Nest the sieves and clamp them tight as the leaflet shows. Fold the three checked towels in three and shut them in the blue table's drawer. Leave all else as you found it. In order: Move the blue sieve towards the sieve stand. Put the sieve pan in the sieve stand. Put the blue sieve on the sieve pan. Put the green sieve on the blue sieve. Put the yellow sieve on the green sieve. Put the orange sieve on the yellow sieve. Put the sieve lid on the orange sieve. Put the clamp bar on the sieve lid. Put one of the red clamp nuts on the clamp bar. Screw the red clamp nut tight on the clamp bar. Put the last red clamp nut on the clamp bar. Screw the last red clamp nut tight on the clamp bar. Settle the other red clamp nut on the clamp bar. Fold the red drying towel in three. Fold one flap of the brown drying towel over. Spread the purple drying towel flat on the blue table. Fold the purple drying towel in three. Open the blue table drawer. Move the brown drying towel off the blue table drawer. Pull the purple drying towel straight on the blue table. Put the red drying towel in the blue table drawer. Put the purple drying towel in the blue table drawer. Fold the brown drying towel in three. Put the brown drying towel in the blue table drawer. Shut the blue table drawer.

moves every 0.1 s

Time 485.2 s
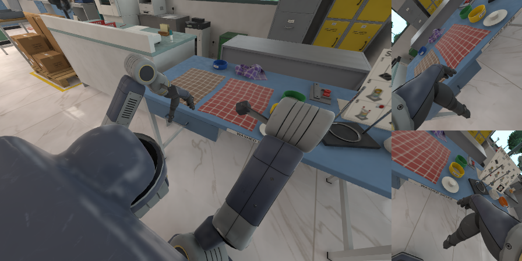C546 R557590313500600500572500570096t515488623i521606624m504606625r487607622l472604602e502592254 L487593365500600500428500430096t515512623i521394624m504394625r487393622l472396602e424598319 E546546

R500499499 L500499499
E491498
E469494
E437489
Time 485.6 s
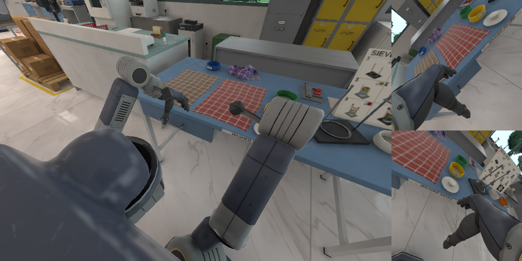C545 R551590317500600500566500575096t515488623i521606624m504606625r487607622l472604602e500592254 L478594364500600500434500425096t515512623i521394624m504394625r487393622l472396602e418598314 E542545

E404483
E377478
E362475
E360475
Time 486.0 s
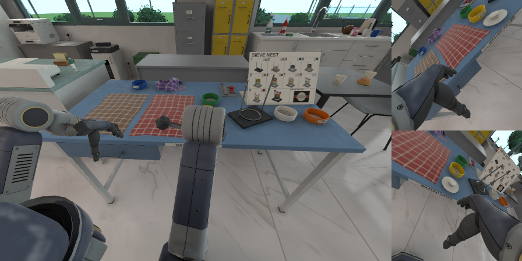C540 R502592330500600500520500598096t515488623i521606624m504606625r487607622l472604602e489594249 L415595333500600500480500402096t515512623i521394624m504394625r487393622l472396602e388600260 E512540

E372477
E395481
R501500499 E428487
hold
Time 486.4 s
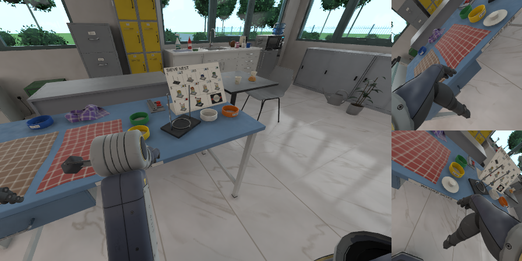C536 R462594321500600500479500598096t515488623i521606624m504606625r487607622l472604602e483596242 L381597289500600500521500402096t515512623i521394624m504394625r487393622l472396602e385601211 E488536

hold
hold
hold
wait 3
R501498499 L501498499
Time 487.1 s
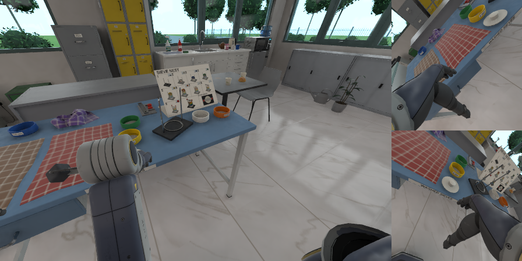C535 R457594318500600500474500597096t515488623i521606624m504606625r487607622l472604602e482596241 L378597282500600500526500403096t515512623i521394624m504394625r487393622l472396602e386602205 E485535

R501494499e500495500 L501494499e500495500
R501488499e500489500 L501488499e501489500
R502483500e500483500 L502483500e501484500
R502479500e500479500 L502478500e500480500
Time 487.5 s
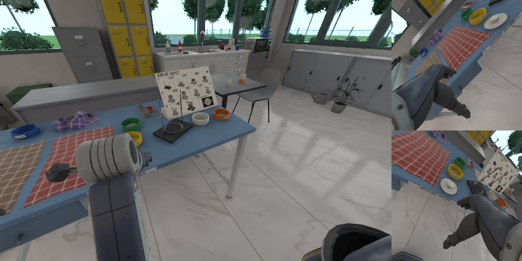C535 R457594318500600500474500597096t515488623i521606624m504606625r487607622l472604602e482596241 L378597282500600500526500403096t515512623i521394624m504394625r487393622l472396602e386602205 E485535

R501474499e499476501 L501474499e498476501
R501473499e498476501 L501473499e498475501
R501476499e499478501 L501476499e499478500
R501479499e500479500 L501479499e500480500
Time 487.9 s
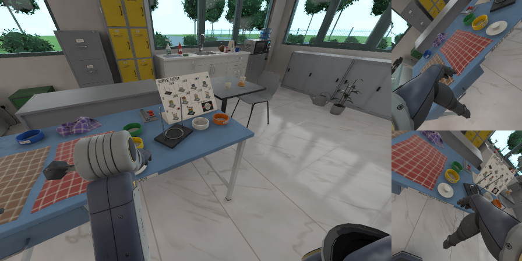C535 R457592318500600500474500597096t515488623i521606624m504606625r487607622l472604602e482596242 L378595282500600500526500403096t515512623i521394624m504394625r487393622l472396602e386601205 E485535

R501480500e500480500 L501479499e500480500
R501480500e500480500 L501480499e501481500
R502480499e500480500 L502479500e501481500
R502479499e500480500 L502479500e500480500
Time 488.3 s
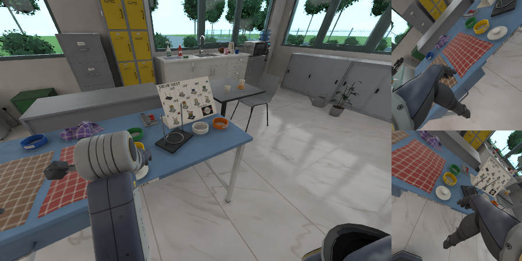C535 R457592318500600500474500597096t515488623i521606624m504606625r487607622l472604602e482595242 L378595282500600500526500403096t515512623i521394624m504394625r487393622l472396602e386600205 E485535

R501480499e500481500 L501480499e500481500
R501480499e500481500 L501480499e500481500
R501481499e501481499 L501480499e501481500
R502480499e501480500 L501479499e501480500
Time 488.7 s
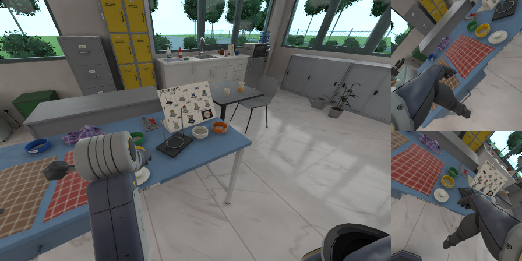C535 R457592318501600500474500597096t515488623i521606624m504606625r487607622l472604602e482596241 L378595282500600500526500403096t515512623i521394624m504394625r487393622l472396602e386602205 E485535

R502478499e500478500 L502478499e500479500
R501478500e499479500 L502478500e500479500
R501480500e500480500 L501479500e500480500
R501481499e501481500 L501480499e501481500
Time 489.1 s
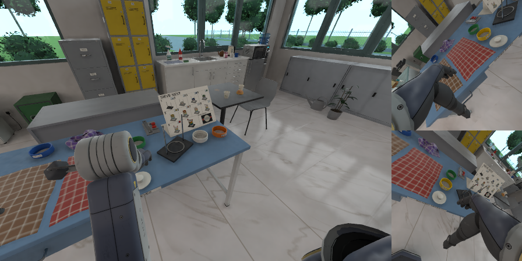C535 R457592318500600500474500597096t515488623i521606624m504606625r487607622l472604602e482595242 L378595282500600500526500403096t515512623i521394624m504394625r487393622l472396602e386600205 E485535

R501482499e502482499 L501483499e503483499
R502487499e502486499 L502487499e504487498
R502493499e501493499 L502493499
hold
